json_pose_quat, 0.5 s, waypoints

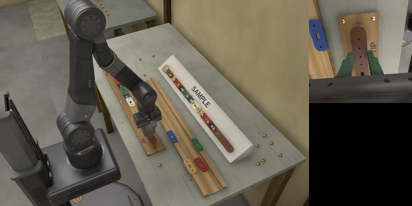R 345 -30 60, 1 0 -100, -100 0 -1, 29. Base. Camera 83 -791 1020, 26 67 -70, 91 -41 -5
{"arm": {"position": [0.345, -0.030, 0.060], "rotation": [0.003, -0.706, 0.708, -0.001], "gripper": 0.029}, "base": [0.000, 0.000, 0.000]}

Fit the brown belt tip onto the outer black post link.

{"arm": {"position": [0.344, -0.031, 0.048], "rotation": [0.001, -0.704, 0.710, 0.001], "gripper": 0.000}}
